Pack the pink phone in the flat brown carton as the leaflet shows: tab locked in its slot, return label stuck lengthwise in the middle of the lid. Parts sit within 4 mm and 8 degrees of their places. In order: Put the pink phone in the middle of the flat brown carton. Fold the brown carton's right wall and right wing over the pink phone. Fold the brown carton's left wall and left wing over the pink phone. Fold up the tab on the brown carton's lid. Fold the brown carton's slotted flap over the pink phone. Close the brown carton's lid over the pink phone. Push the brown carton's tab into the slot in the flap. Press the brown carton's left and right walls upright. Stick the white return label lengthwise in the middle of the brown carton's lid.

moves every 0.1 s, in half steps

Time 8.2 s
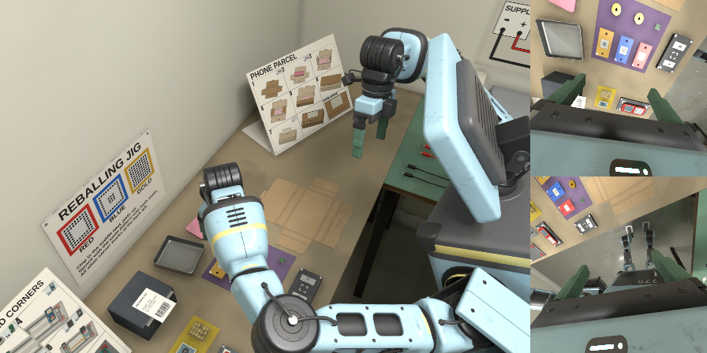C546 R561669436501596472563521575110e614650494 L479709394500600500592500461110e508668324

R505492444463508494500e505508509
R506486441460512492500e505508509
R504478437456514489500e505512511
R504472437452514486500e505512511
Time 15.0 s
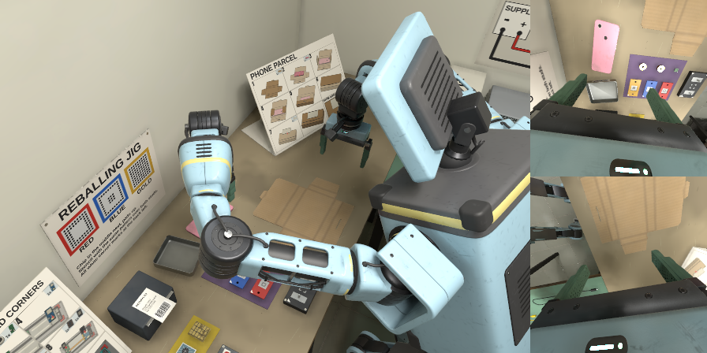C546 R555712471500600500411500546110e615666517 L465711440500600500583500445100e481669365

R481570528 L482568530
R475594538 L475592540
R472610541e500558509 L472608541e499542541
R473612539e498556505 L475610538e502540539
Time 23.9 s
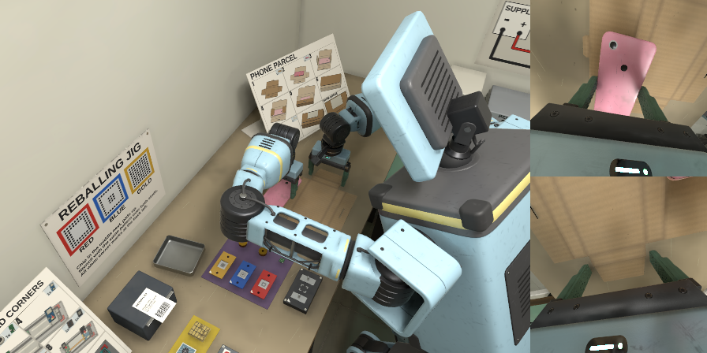C546 R551755494500600500411500545103e621690522 L511744469500600500586500450071e487682396

R505456509500500500460e510470506 L615492501500494500500
R512454523500500500460 L606498501500494500500e526490545
R519456537500500500460 L590508501499494498500
R525460548500500500460 L561526500
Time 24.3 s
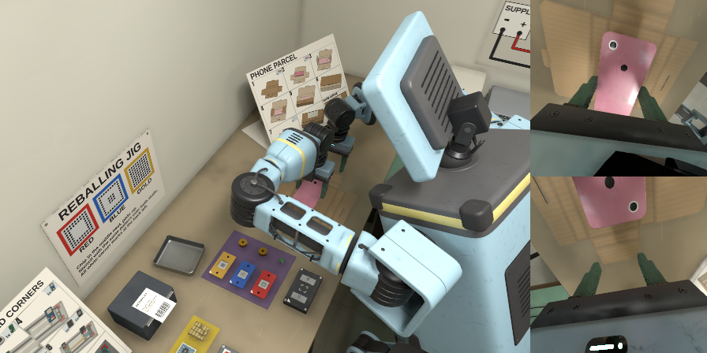C546 R553746498500600500411500545065e625684524 L534744469500600500589500454071e492681405

R526466550500500500460 L531540500
R520476539500500500460 L511538499
R512484528500500500464 L503526501
R506490512 L500514500
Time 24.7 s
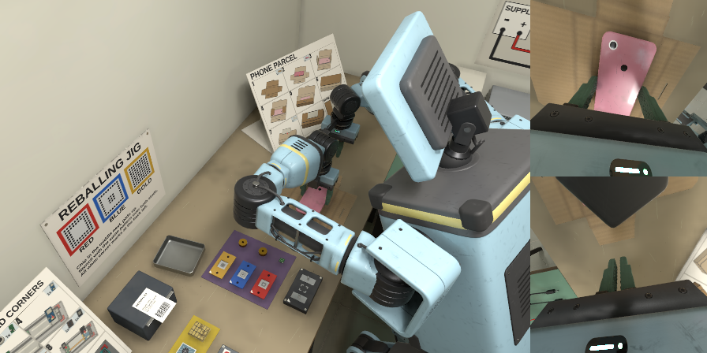C546 R558740507500600500411500545000e632682527 L538752469500600500589500454071e494685408

R502496504
R500500500
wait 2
L497508499500498500500
L495518498
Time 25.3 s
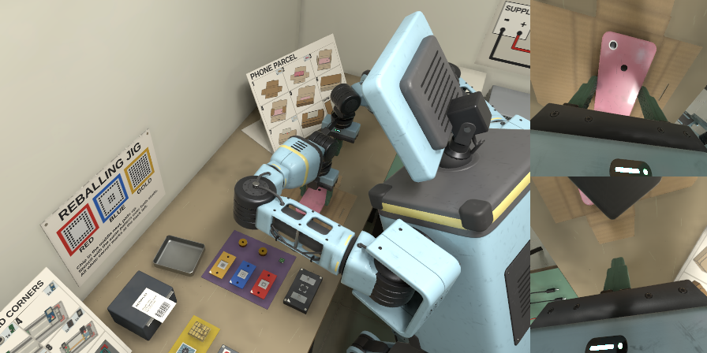C546 R558739507500600500411500545000e632682527 L538753469500600500589500455071e494686408

L495518498
L497512499
L500508500
L500508500501500502514
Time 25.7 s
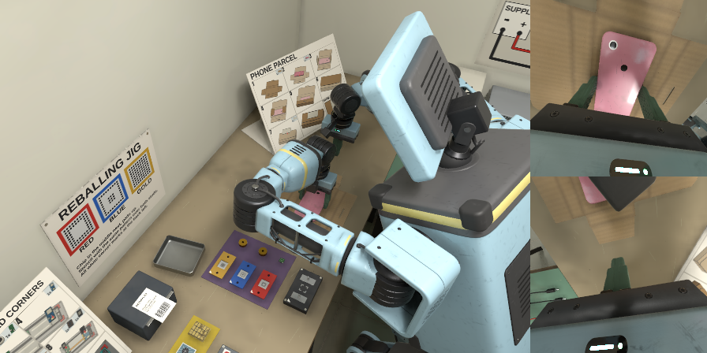C546 R558739507500600500411500545000e632682527 L537756469500600500589500455071e493688407

L500506500500500500512
hold
hold
hold
hold
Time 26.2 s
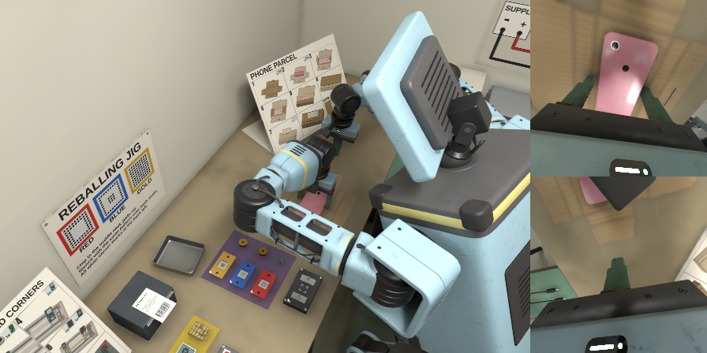C546 R558739507500600500411500545000e632682527 L537756469500600501589500455083e493688407

R500504500 L499494498
R500508500 L497480495
R500514500502502499500 L490464480
R500520500 L483458462500500500460e476468463
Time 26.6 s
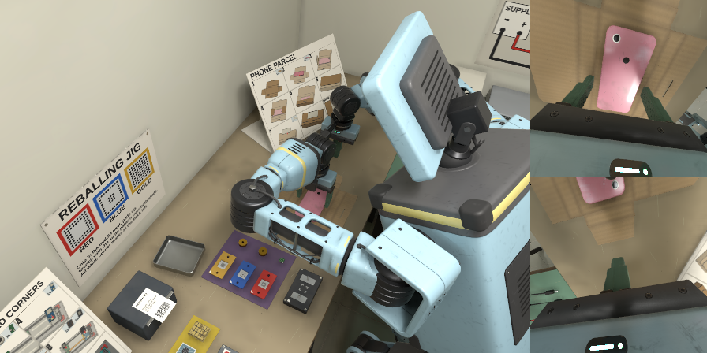C546 R558741507500600500411500546000e632683527 L537752467500600500589500455083e492686405

R500524500502500499500 L472468440500500500460
R502524499502500499500e497504499 L463482424498500501460
R502524499502500499500 L457492416498500501460
R500524500502500499500 L457502416500500500460
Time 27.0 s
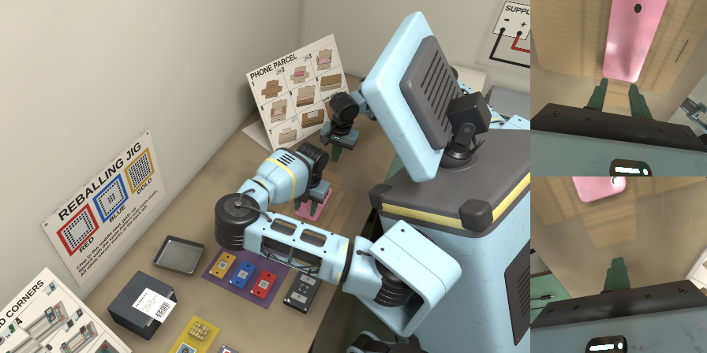C546 R558747507501600502411500546000e632684527 L528747450500600501589501455030e485682390

R500526500 L460508417499500498462
R500524500504500498500 L462512423497500499500
R502524499 L466520434495500503500
R500522500 L473528448495500503500e494506454
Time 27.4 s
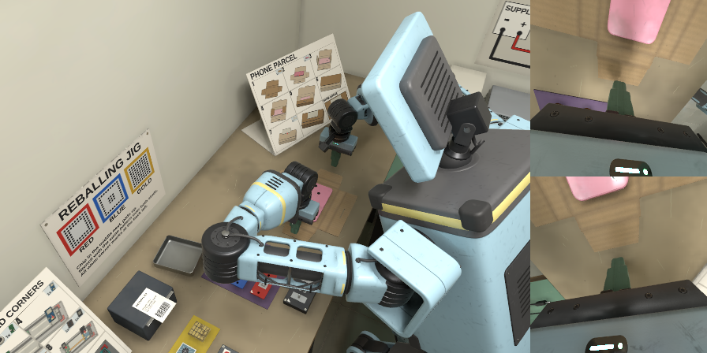C546 R558752507502600503411500546000e631687526 L520751434499600499589500455000e480684372

R500518500 L483526466495500503500
R500512500 L490522480
R502514499502500499500 L497520490496500502500
R500516500 L499518498498500501500
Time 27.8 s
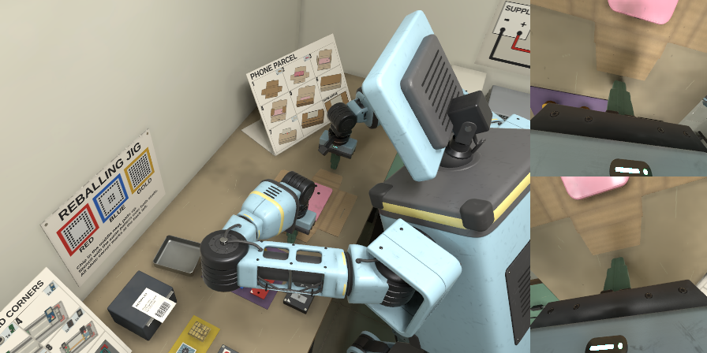C546 R558755507502600504411500546000e630688526 L518755431498600496589500455000e480685369

R500518500500500500500 L498516501
R500514500 L500514500
R499508498 L500512500
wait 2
R498508496498500501500 L503510505501500497500
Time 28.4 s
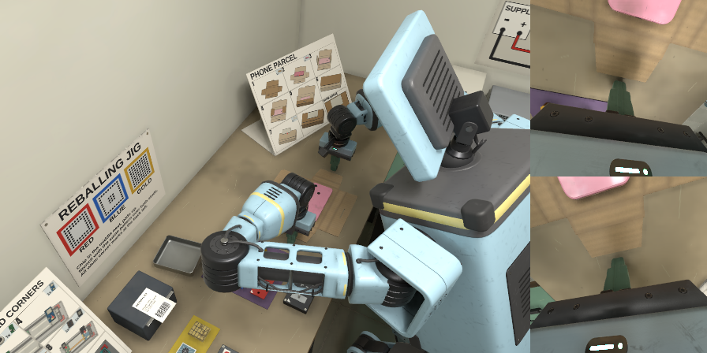C546 R558757507502600504411500546000e630689526 L518756431498600497589501455000e480686369

R496508493496500502500 L504508507503500496500
R495508489494500501500 L505508511505500497500
R494508488494500501500 L506508512
R495506489496500502500 L506508512504500498500
